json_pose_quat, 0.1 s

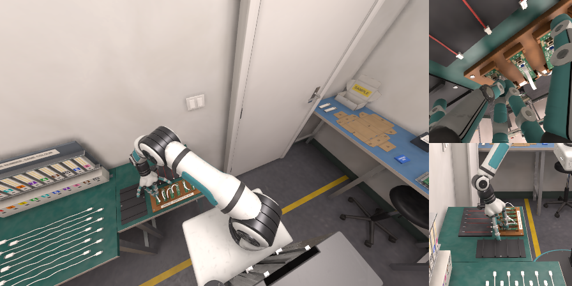R 465 347 841, -44 0 -90, -90 -1 44, 0, tips 0 0 147, 98 -32 140, 7 7 152, -6 8 152, -98 -32 141. Base. Camera 12 158 1731, 58 -26 -77, -40 -92 0
{"arm": {"position": [0.465, 0.347, 0.841], "rotation": [0.160, 0.691, -0.686, -0.159], "gripper": 0.000, "thumb": [0.000, 0.000, 0.147], "index": [0.098, -0.032, 0.140], "middle": [0.007, 0.007, 0.152], "ring": [-0.006, 0.008, 0.152], "little": [-0.098, -0.032, 0.141]}, "base": [0.000, 0.000, 0.000]}

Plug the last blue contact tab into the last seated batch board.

{"arm": {"position": [0.464, 0.347, 0.836], "thumb": [0.000, 0.004, 0.144], "middle": [-0.001, -0.002, 0.147], "ring": [0.001, -0.002, 0.147]}}
